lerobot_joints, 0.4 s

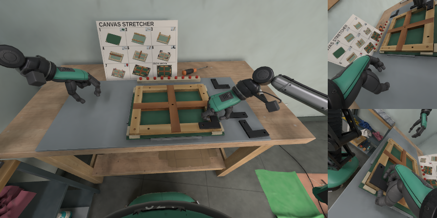R joints 44 68 -47 108 104 -72 -61, 398 -228 39, -3 -2 -100, 1 100 -2, 23, tips 17 20 107, 17 73 108, 6 43 69, -10 41 60, -22 40 54. L joints 102 78 -101 111 101 -51 -16, 476 262 125, -1 -1 -100, -70 71 0, 41, tips 15 -18 124, 24 -74 125, 6 -75 126, -10 -40 66, -21 -39 59. Torso joints 292. Base. Head -3 46. Camera 113 -4 463, 64 -4 -77, -5 -100 0
{"right_j1.pos": 43.6, "right_j2.pos": 68.4, "right_j3.pos": -47.3, "right_j4.pos": 108.1, "right_j5.pos": 104.2, "right_j6.pos": -72.2, "right_j7.pos": -61.2, "right_grip.pos": 24, "right_thumb_x.pos": 16.6, "right_thumb_y.pos": 20.0, "right_thumb_z.pos": 107.0, "right_index_x.pos": 16.9, "right_index_y.pos": 73.0, "right_index_z.pos": 107.6, "right_middle_x.pos": 6.2, "right_middle_y.pos": 43.3, "right_middle_z.pos": 69.3, "right_ring_x.pos": -10.3, "right_ring_y.pos": 40.7, "right_ring_z.pos": 60.5, "right_little_x.pos": -21.9, "right_little_y.pos": 40.2, "right_little_z.pos": 54.4, "left_j1.pos": 102.5, "left_j2.pos": 77.7, "left_j3.pos": -101.1, "left_j4.pos": 110.6, "left_j5.pos": 100.8, "left_j6.pos": -50.5, "left_j7.pos": -16.5, "left_grip.pos": 43, "left_thumb_x.pos": 15.1, "left_thumb_y.pos": -18.4, "left_thumb_z.pos": 124.4, "left_index_x.pos": 23.9, "left_index_y.pos": -74.4, "left_index_z.pos": 125.0, "left_middle_x.pos": 6.3, "left_middle_y.pos": -75.1, "left_middle_z.pos": 125.7, "left_ring_x.pos": -9.7, "left_ring_y.pos": -40.1, "left_ring_z.pos": 65.7, "left_little_x.pos": -21.5, "left_little_y.pos": -39.5, "left_little_z.pos": 59.2, "t1.pos": 292.5, "forward.pos": 0.0, "left.pos": 0.0, "turn_left.pos": 0.0, "pan.pos": -3.1, "tilt.pos": 45.6}

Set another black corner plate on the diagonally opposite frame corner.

{"right_j1.pos": 44.4, "right_j2.pos": 69.8, "right_j3.pos": -46.0, "right_j4.pos": 108.9, "right_j5.pos": 105.9, "right_j6.pos": -73.6, "right_j7.pos": -60.9, "right_grip.pos": 24, "right_thumb_x.pos": 16.7, "right_thumb_y.pos": 20.6, "right_thumb_z.pos": 106.0, "right_index_x.pos": 16.9, "right_index_y.pos": 73.4, "right_index_z.pos": 107.3, "right_middle_x.pos": 6.2, "right_middle_y.pos": 43.3, "right_middle_z.pos": 73.3, "right_ring_x.pos": -10.3, "right_ring_y.pos": 39.9, "right_ring_z.pos": 66.2, "right_little_x.pos": -21.5, "right_little_y.pos": 39.5, "right_little_z.pos": 58.5, "left_j1.pos": 102.5, "left_j2.pos": 77.8, "left_j3.pos": -101.1, "left_j4.pos": 110.7, "left_j5.pos": 100.8, "left_j6.pos": -50.5, "left_j7.pos": -16.4, "left_grip.pos": 43, "left_thumb_x.pos": 15.1, "left_thumb_y.pos": -18.6, "left_thumb_z.pos": 124.4, "left_index_x.pos": 23.8, "left_index_y.pos": -74.1, "left_index_z.pos": 124.9, "left_middle_x.pos": 6.3, "left_middle_y.pos": -75.1, "left_middle_z.pos": 125.7, "left_ring_x.pos": -9.7, "left_ring_y.pos": -40.1, "left_ring_z.pos": 65.6, "left_little_x.pos": -21.4, "left_little_y.pos": -39.3, "left_little_z.pos": 59.0, "t1.pos": 292.5, "forward.pos": 0.0, "left.pos": -0.1, "turn_left.pos": 0.0, "pan.pos": -3.0, "tilt.pos": 45.5}
